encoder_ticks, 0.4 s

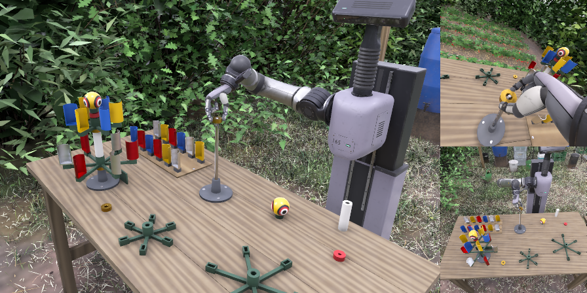R joints 154 87 56 121 -96 -74 74, 462 -269 287, 24 42 -88, 87 -49 0, 16, tips 15 19 104, 14 59 105, 5 38 53, -9 37 47. Torso joints 673. Base. Camera 1199 574 686, -61 -68 -41, -75 66 2
3796,3041,2680,3421,954,1201,2888,16,15,19,104,14,59,105,5,38,53,-9,37,47,673,0,0,2048

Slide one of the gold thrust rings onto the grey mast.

3741,3115,2624,3485,850,1268,2906,1,17,41,97,16,38,99,5,38,53,-9,37,47,673,0,0,2048
